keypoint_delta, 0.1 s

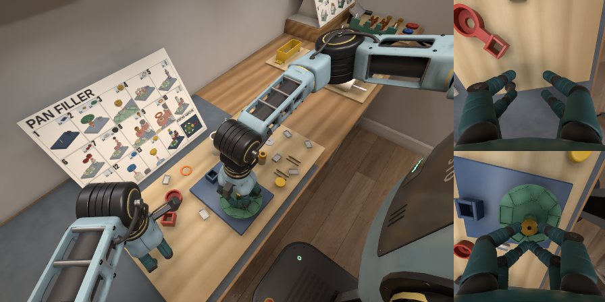R 10 535 260, 0 100 0, 87 -1 -50, 19, tips 18 -18 130, 19 18 131, -19 4 130, -19 -6 130. L -180 523 137, 0 100 0, 61 0 -79, 40, tips 18 28 131, 19 -28 131, -19 -29 131, -19 28 131. Base. Camera 608, -3 79 61, 100 3 0

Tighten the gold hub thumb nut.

R497500502515501495484501503t500516494i500474487m500476485r500523486 L500500500t500500500i500500500m500500500r500500500 B500500500
